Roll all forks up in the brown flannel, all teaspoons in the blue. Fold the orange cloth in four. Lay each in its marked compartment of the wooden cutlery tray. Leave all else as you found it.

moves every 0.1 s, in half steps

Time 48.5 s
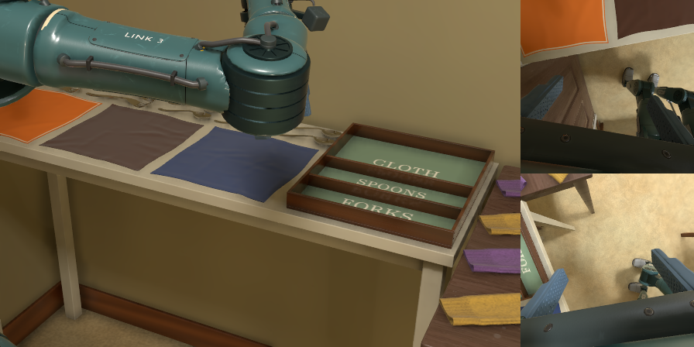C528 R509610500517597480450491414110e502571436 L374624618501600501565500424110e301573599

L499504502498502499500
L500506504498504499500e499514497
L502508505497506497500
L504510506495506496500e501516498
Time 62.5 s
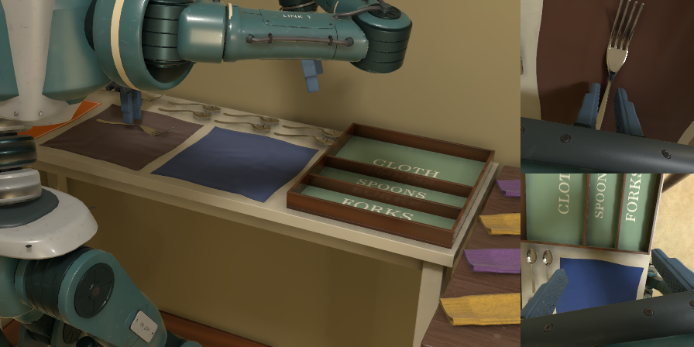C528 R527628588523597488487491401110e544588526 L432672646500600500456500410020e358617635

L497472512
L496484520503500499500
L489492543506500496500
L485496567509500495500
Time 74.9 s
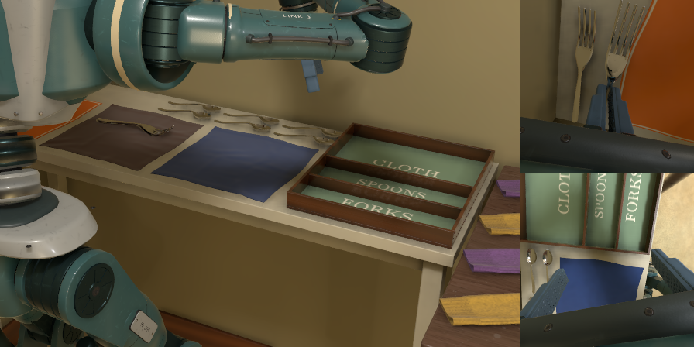C528 R527628588523597488487491401110e544588526 L377665704504600508456509411006e337603635

L536492461497500501500
L549492449
L559494440496500500500
L564494433495500502500
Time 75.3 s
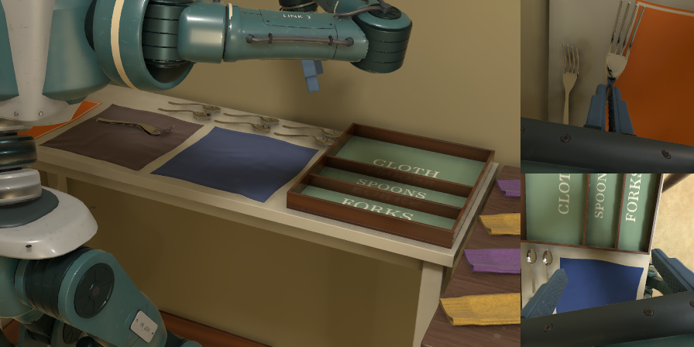C528 R527628588523597488487491401110e544588526 L387664694503600506456507411006e335604634

L567494430495500502500
L569496431
L567500432496500500500e519504506
L561500434
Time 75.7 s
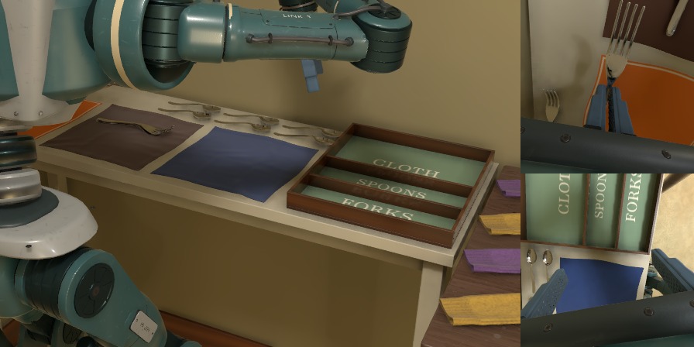C528 R527628588523597488487491401110e544587526 L402663678502600504456504410006e338606635

L567500432497500501500
L571502427497500501500
L572502426497500501500
L572504426497500501500
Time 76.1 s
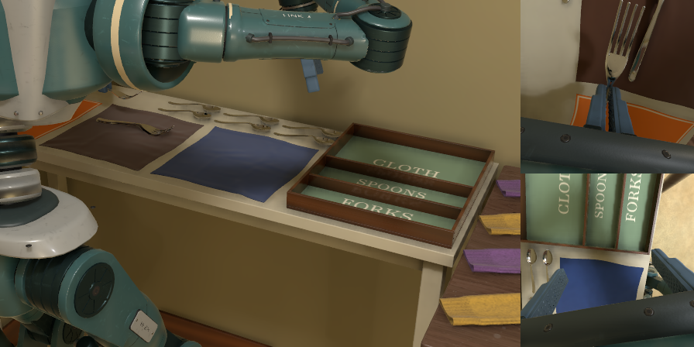C528 R527628588523597488487491401110e544587526 L417663663501600502456502410006e346609636

L566504430497502501500
L558504437
L546506452497500501500
L531508467
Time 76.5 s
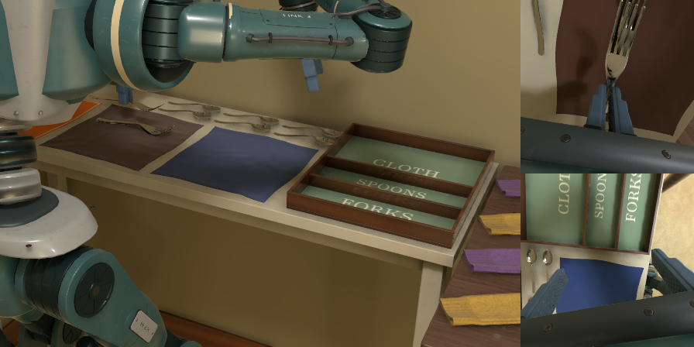C528 R527628588523597488487491401110e544587526 L429664650500600501455501411006e356613636

L517514479498500499500
L508520486
L503526493
L504528495
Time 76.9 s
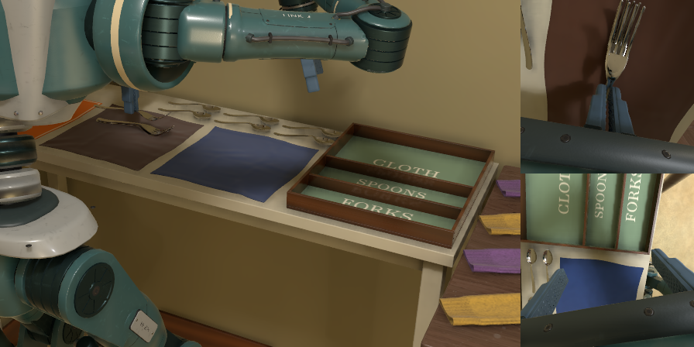C528 R527628588523597488487491401110e544587526 L432669646500600500456500410006e358615635

L502524496
L502518496
L501510498
hold
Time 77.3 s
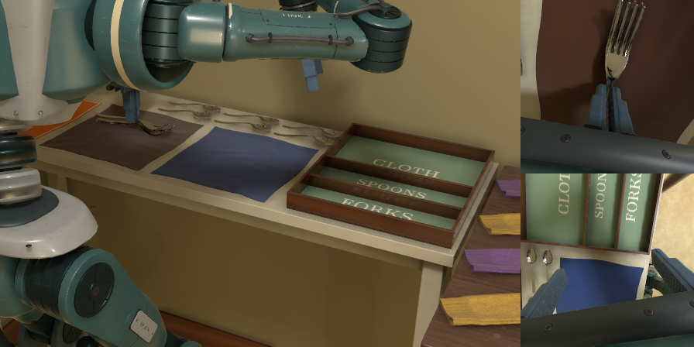C528 R527628588523597488487491401110e544587526 L433673645500600500455500410006e358617635

hold
L500500500500500500510
L500502500500500500516
hold
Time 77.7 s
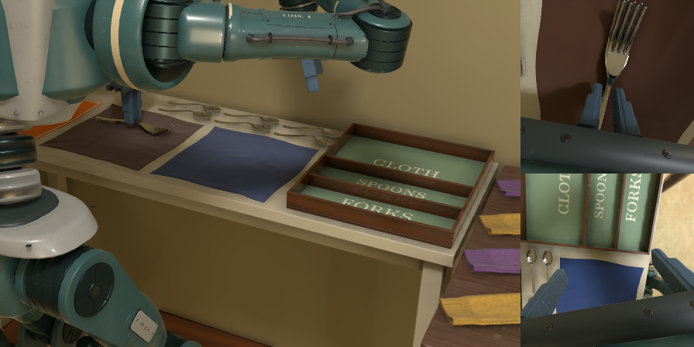C528 R527628588523597488487491401110e544587526 L433673645500600500455500410020e358617634

hold
hold
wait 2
L499488502
L498476504
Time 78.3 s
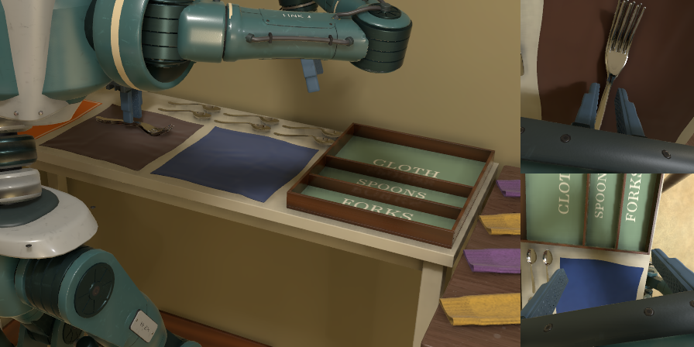C528 R527628588523597488487491401110e544587526 L433671645500600500455500410022e358617635

L498466506
L495464507
L491470511
L487482516502500501500
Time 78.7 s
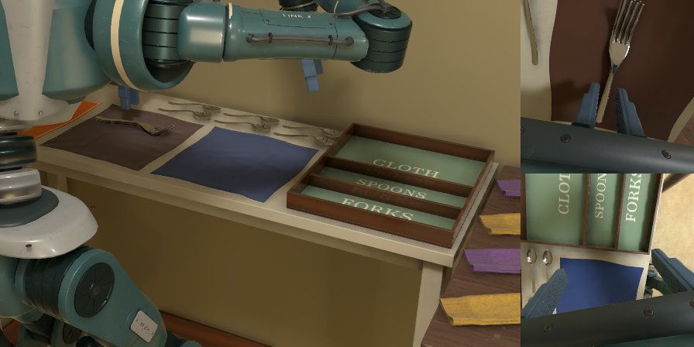C528 R527628588523597488487491401110e544587526 L432665647500600500455500410022e357614636

L478490528503500499500
L468494541503500497500
L456494555505500498500
L447496565508500497500
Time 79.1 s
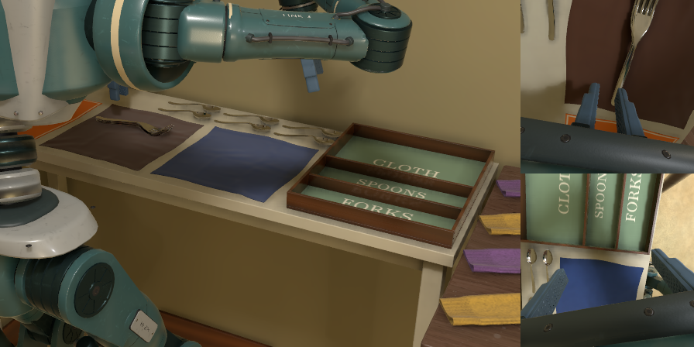C528 R527628588523597488487491401110e544587526 L425663656501600503455503411022e351612636

L443496572509500495500e451478497
L441498575509500495500e454478496
L440498577508500497500
L442500573508500497500
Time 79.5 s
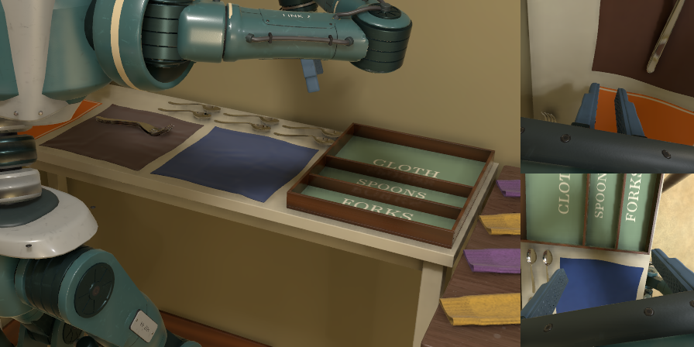C528 R527628588523597488487491401110e544587526 L410662674505599509456511411022e341607635

L446498569508500497500
L449500566508500497500
L451502566508500497500
L450504570508500497500
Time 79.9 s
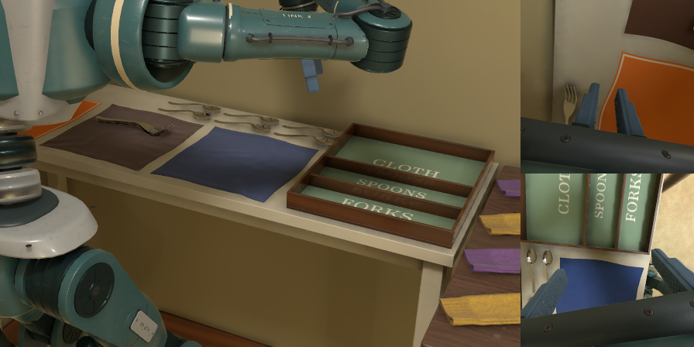C528 R527628588523597488487491401110e544587526 L398663689507599515456517412022e336605634

L449506572508498497500
L448506574508498497500
L450508570508500497500
L453508567506500496500
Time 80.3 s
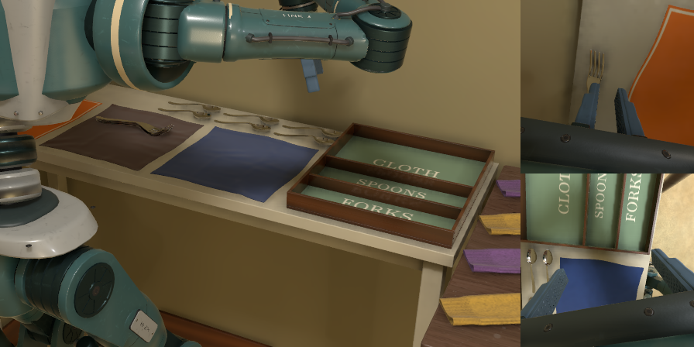C528 R527628588523597488487491401110e544587526 L387664705510597520457522413022e335605634

L461510559505500498500
L469510550505500498500
L476512538504500500500
L483514525504500500500
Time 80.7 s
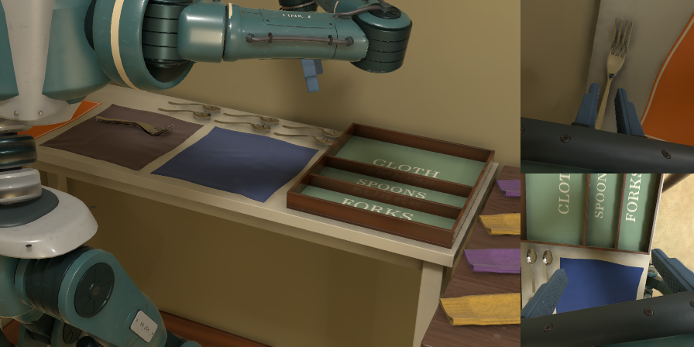C528 R527628588523597488487491401110e544587526 L380667714511597522457525413022e339605635

L490518513
L496524505
L501530503
L501532503
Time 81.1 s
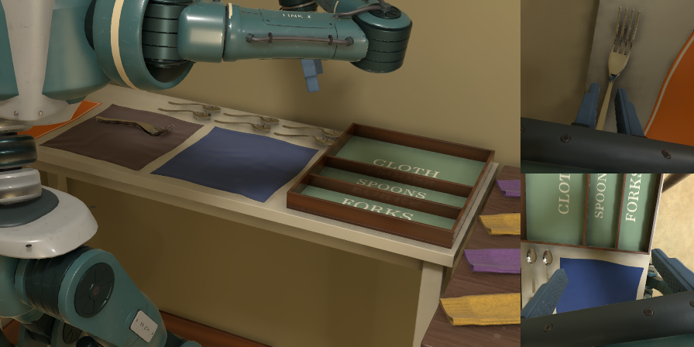C528 R527628588523597488487491401110e544587526 L379672716512597523457526414022e341607635

L499528502
L500520500
hold
L498502499
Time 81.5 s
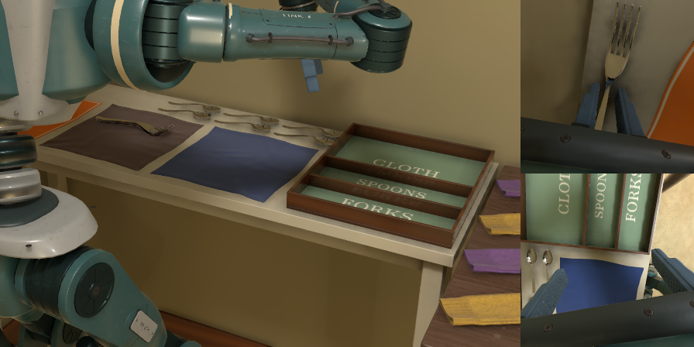C528 R527628588523597488487491401110e544587526 L379676716511597523457526414022e343609635

hold
L500500500
L500500500500500500492
L500502500
L500502500500500500482
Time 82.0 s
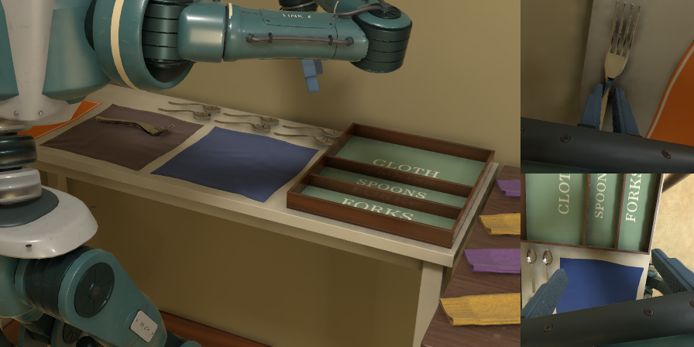C528 R527628588523597488487491401110e544587526 L379676716511597523457526413014e343609635

hold
hold
hold
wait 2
L501492498
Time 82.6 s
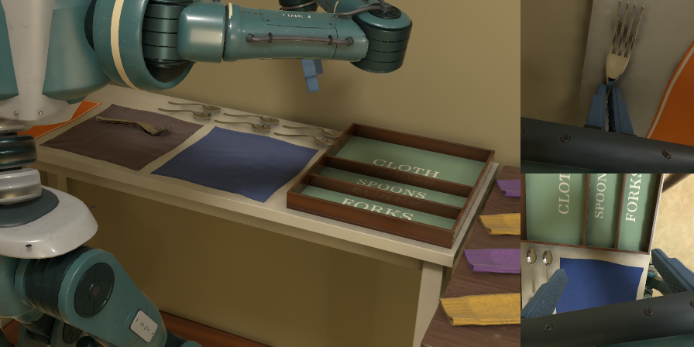C528 R527628588523597488487491401110e544587526 L379676716511597523457526413006e343609635

L501480498
L502468496e484480502
L503460493
L502462490
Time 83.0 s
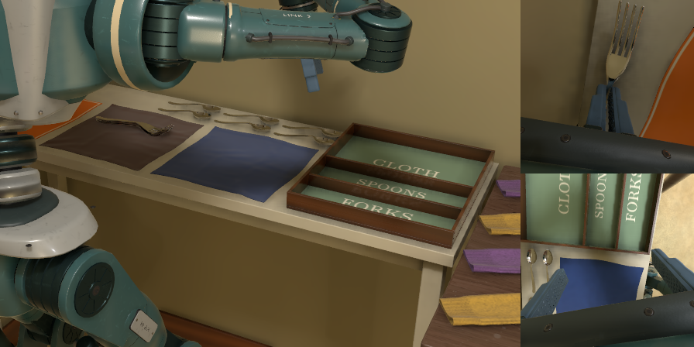C528 R527628588523597488487491401110e544587526 L380670715511597524457526414006e340606635

L505468487498500499500
L509476482
L518484473497500501500
L527490461497500503500
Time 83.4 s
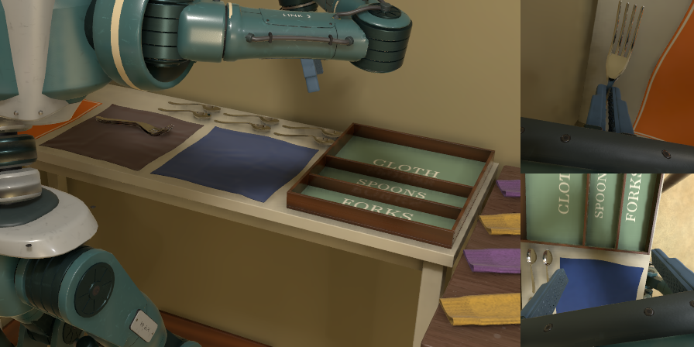C528 R527628588523597488487491401110e544587526 L382664711511597523457525413006e336604634

L538492451495500502500
L546492441493500501500
L551492434492500503500
L554494431492500503500
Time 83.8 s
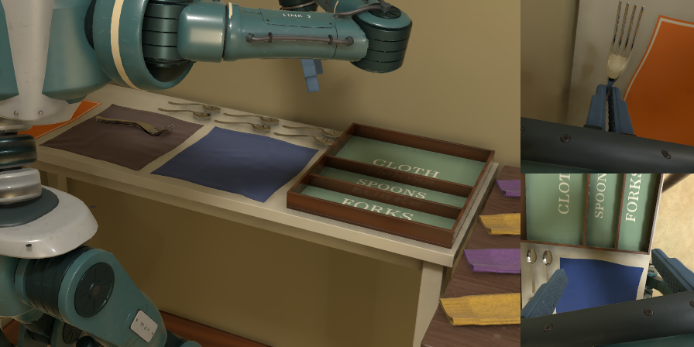C528 R527628588523597488487491401110e544587526 L392663698509598519457521412006e335604634

L557496430492500503500
L555496430492500503500
L554498431492500503500
L553500433492500503500
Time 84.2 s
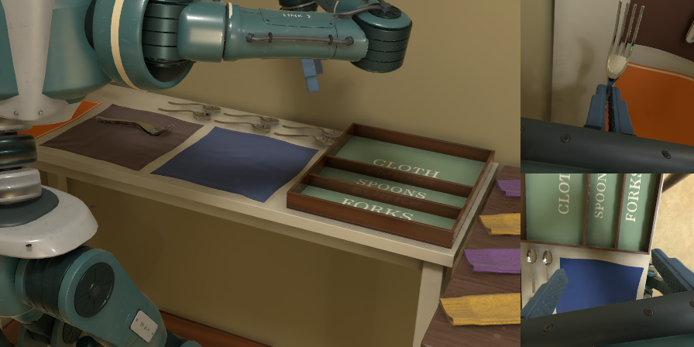C528 R527628588523597488487491401110e544587526 L404662683506599514457515411006e337606634

L554500431492502503500e527504509
L558500427492502503500
L562502424492500503500
L562504424492500503500
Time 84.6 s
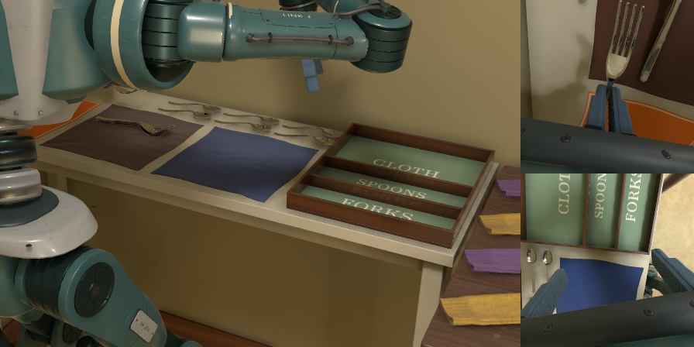C528 R527628588523597488487491401110e544587526 L417662667504600508456509411006e344608636

L559504425492500503500
L552504431494500504500
L547504439495500502500
L534504453496500500500
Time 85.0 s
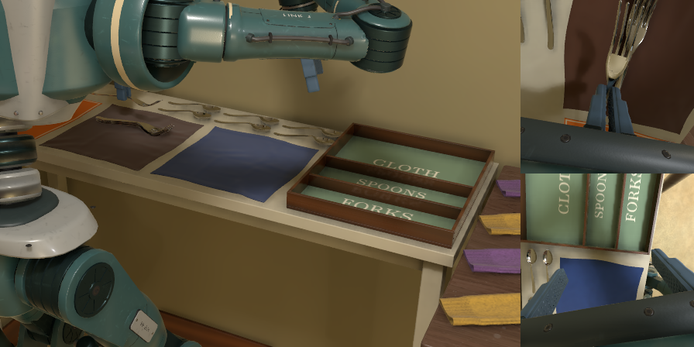C528 R527628588523597488487491401110e544587526 L429663652501600503456504410006e354612636

L524506467496500500500
L515512478497500501500
L508520486497500501500
L504526491497500501500
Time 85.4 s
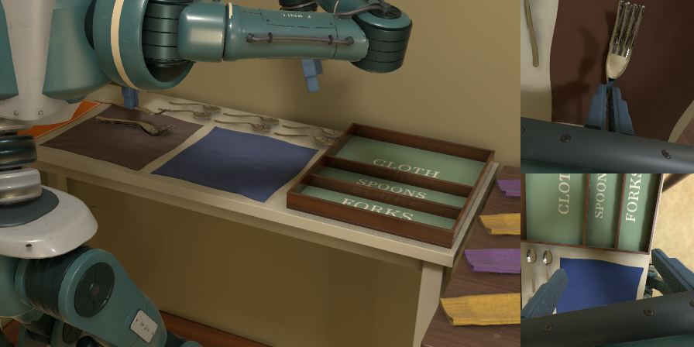C528 R527628588523597488487491401110e544587526 L433665646501600501456501410006e358614636

L503530493
L504526495
L502518496
L501510498
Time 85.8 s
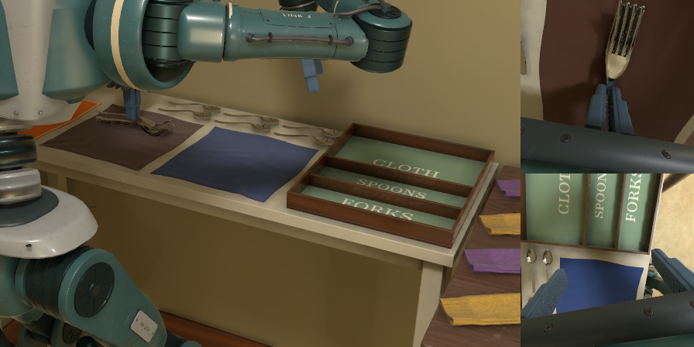C528 R527628588523597488487491401110e544587526 L433671645500600500456500410006e358617635

hold
hold
hold
L500500500508500497500
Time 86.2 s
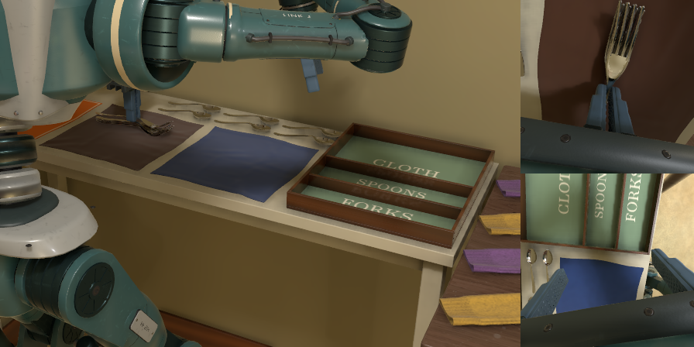C528 R527628588523597488487491401110e544587526 L433672645501600501456501410006e358617635

L500500500514500493500
L498500499516500492500
L500500500516500492516
L500500500511500494500
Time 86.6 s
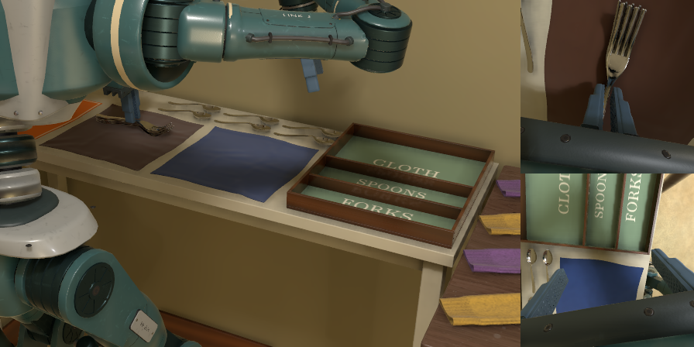C528 R527628588523597488487491401110e544587526 L433672645506599512456514411010e355618634

hold
L500502500
hold
hold
hold
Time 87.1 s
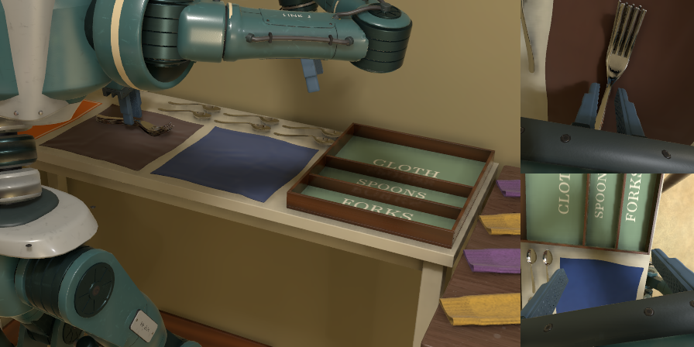C528 R527628588523597488487491401110e544587526 L433672645507599514456516411022e354618634

R497500501500496500500 L500490500499500502503
R497502503499492502495e499494502 L499480502497500501506
R494504504497486503500e501484503 L499470502497500501500
R491506507496482505495e501480503 L497464503497500503500
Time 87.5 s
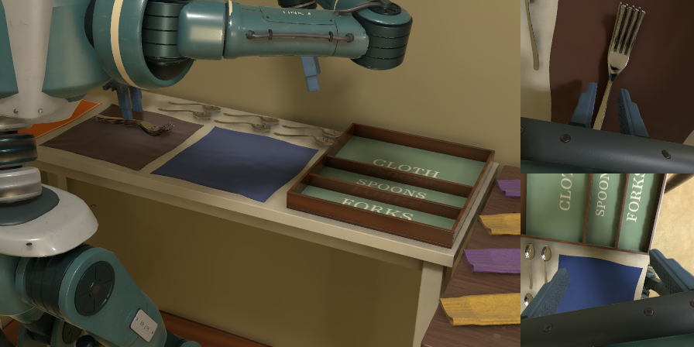C528 R526628588523597489493490401105e544586526 L433668645506599513456514411028e354616634

R488506508496478505500e501480507 L495468502495500502500
R488508508496474505500e500480506 L497476503495500502503e501488509
R487508510495472507500e499494508 L497488503495500502500
R485506511495474507493e500494511 L495494507497500503500
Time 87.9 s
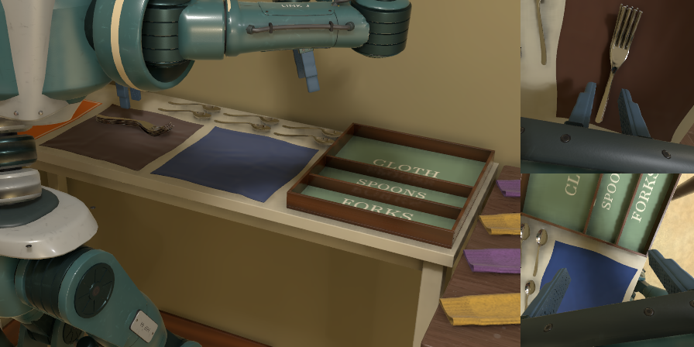C528 R523629591521597490512487402102e543582528 L432662646505599509456510411031e355613636

R485510511496474505500e497502512 L494502508497500503500e499498502
R483508515498474506495 L495500511
R481510516498474506500 L495500513497500501500
R480512518498472506495 L494504515
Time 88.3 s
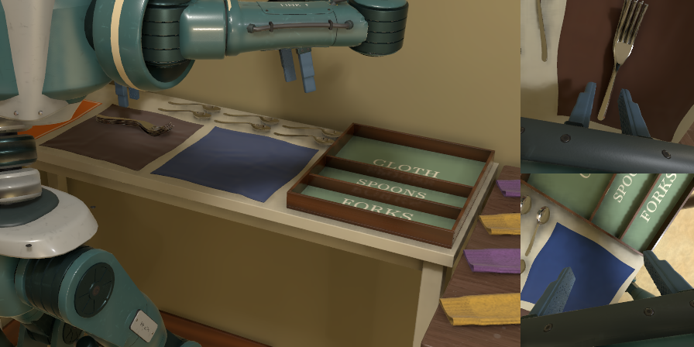C528 R519632593519598491532485407090e543583531 L431663648503600507456507411031e354613636

R479510520497470507500 L494500519497500501500
R476510521497470507496 L494500519497500501503
R475512524497470507500 L494500519497500501500
R472514525497468507495 L494502521497500503500
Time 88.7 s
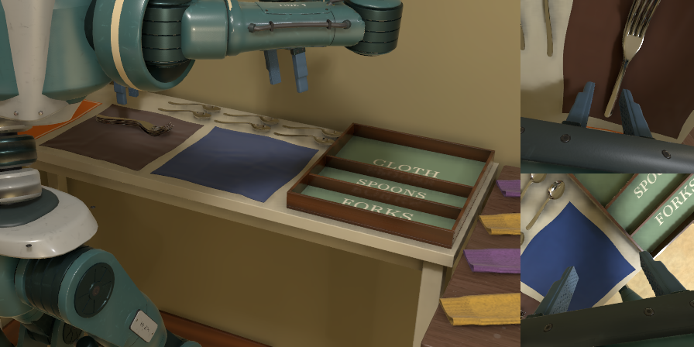C528 R514634598515599493554486417081e542584536 L430663652502600505456505411034e354612637

R472514525497468507500 L495502524
R472514527497468507495 L495500522497500501500
R471516529497466507500 L495500522
R471516529498466506496 L495502522497500501500
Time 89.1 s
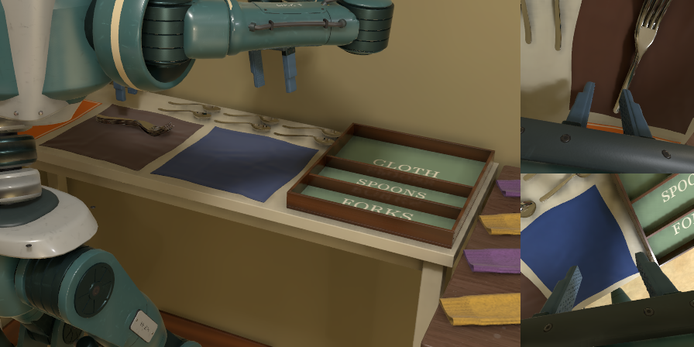C528 R508637604512599494574487434071e539586543 L429663657501600503455503411034e355611637

R471514529500466506500 L495502522
R469514528500466506495 L494500521497500501500
R469516528498466506500e485502531 L494502519
R469516528498468504496 L497502518
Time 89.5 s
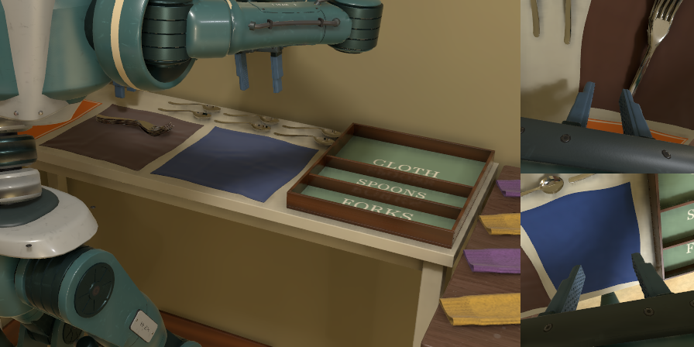C528 R501641610509600495589490456062e536588549 L427664662500600501456501410034e355610637

R471514529498468504500 L498502514
R469516528498466504497 L497502512500500500503
R468516530500466504500 L498502510
R467516532501466503497 L499502508
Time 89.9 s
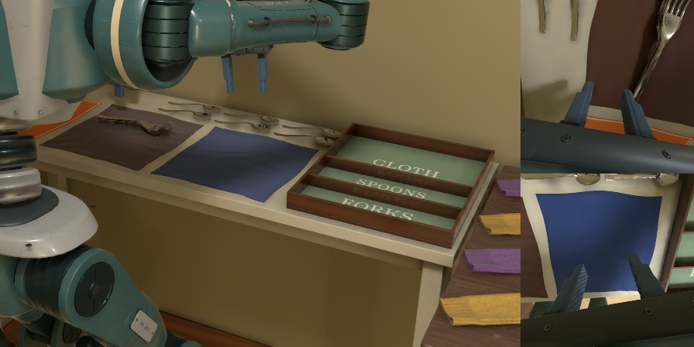C528 R494644617507600497598492480055e532589556 L427664665500600500455500410037e356610638

R466518531501466503500 L500500504
R463518532500466504500 L500502504
R462518534498464504500
R461518536499464502495 L499504502
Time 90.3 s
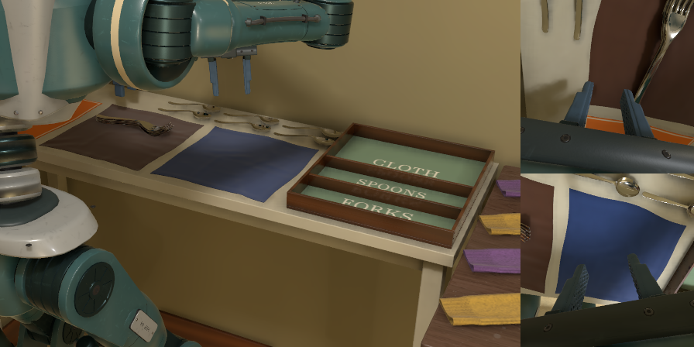C528 R486648624505600498600495507052e526592564 L427664666500600501455501410037e356610638

R461520536501464503500 L498506504
R461520536500464504497 L500506504
R461518536500466504500e467502532 L501506503
R462518534501466503497 L499506502
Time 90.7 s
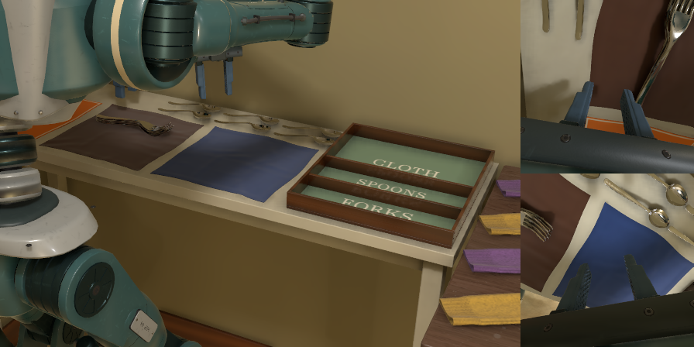C528 R477653632503600499594497533044e519593571 L427666666500600500456501410037e357610638

R463518532501466503500 L499506502
R465520533501468503497 L499506502
R467520532501470503500 L499506502
R469520528499470502500 L501506503
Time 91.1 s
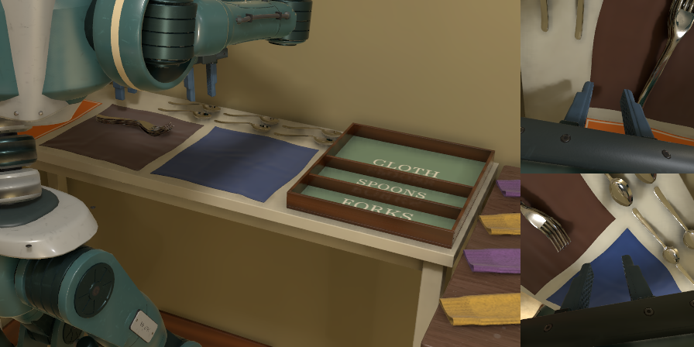C528 R469657639501600500583499556038e511595577 L426667667500600500455501410037e357611637

R472518525499472502500 L501508503
R475518524499474502500 L499508502
R477520525501476503500 L499506502
R478520523501476503497 L499506502
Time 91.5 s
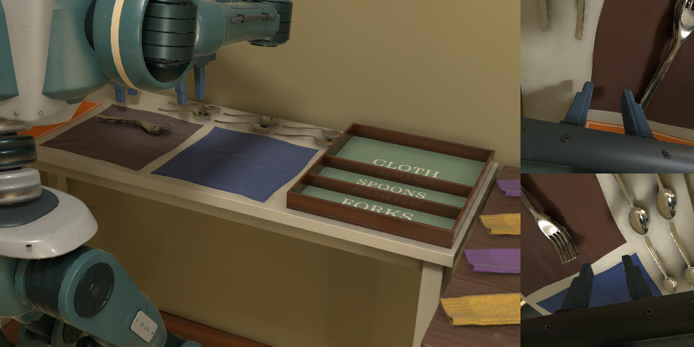C528 R463661645500600500570500572038e503597581 L427668667500600500455501410037e357611637

R478522521500476500500 L500506500
R478524521500478500500 L500504500
R480522522500478500500 L499504502
R483520521500478500500 L501504503
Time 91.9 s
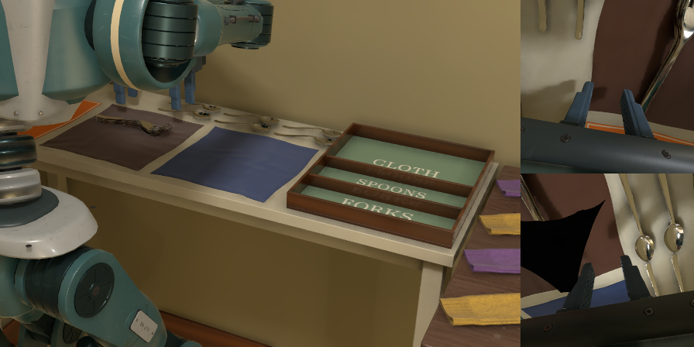C528 R459666650500600499556501583035e494600585 L427670667500600500455501410037e357612637

R484520517501482498500 L500504500
R486518514503484499500 L500502500
R490512509502488501500 L499502502
R495506507500494500500
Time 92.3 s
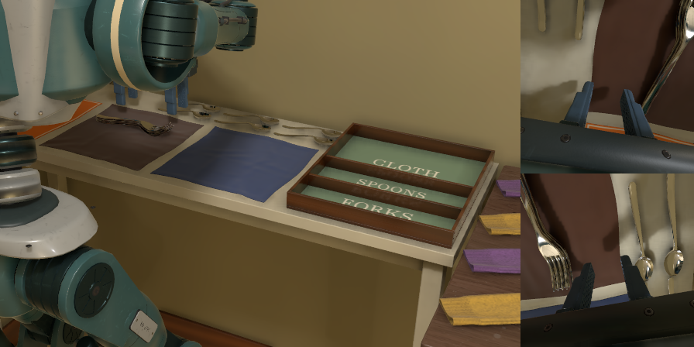C528 R456670653500600500545500589035e488601586 L427670668500600500455501410037e357612637

R498504504500498500500
hold
hold
hold
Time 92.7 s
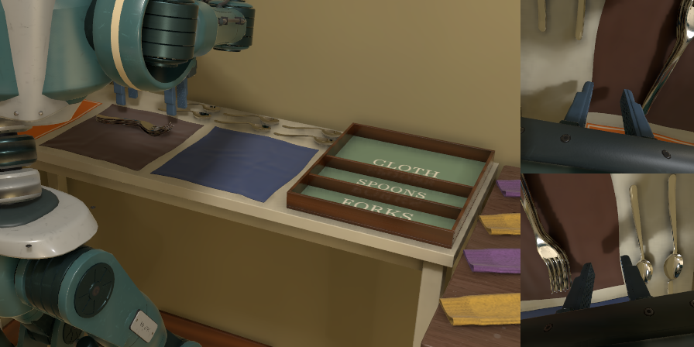C528 R455670653500600500544500590035e487601586 L427670668500600500455501410037e357612637

R500502500 L500504500
R500506500 L500506500
R498512499 L500512500
R499516497 L500516500
